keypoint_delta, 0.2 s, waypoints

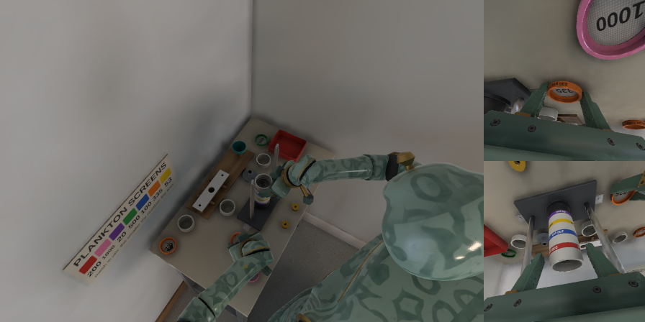R 77 891 492, -46 85 27, -52 0 -86, 72. L -21 1034 350, -26 84 47, -88 0 -48, 57. Base. Camera 1051, -1 83 55, 100 1 0

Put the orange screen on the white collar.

R533507486499501498499501498 L502484500504501503496501499 B500500500
